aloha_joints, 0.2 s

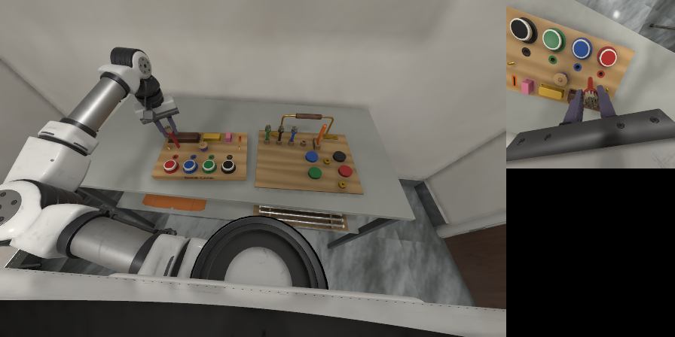R joints -85 95 81 93 84 99 137, 662 329 175, 0 -1 -100, -55 83 0, 25. Torso joints 578. Base. Head 4 56. Camera 241 5 598, 56 4 -83, 7 -100 0
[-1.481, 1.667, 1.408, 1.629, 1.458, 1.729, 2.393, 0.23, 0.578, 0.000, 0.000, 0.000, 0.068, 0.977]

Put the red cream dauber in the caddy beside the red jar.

[-1.510, 1.632, 1.446, 1.597, 1.504, 1.696, 2.462, 0.19, 0.578, 0.000, 0.000, 0.000, 0.068, 0.977]
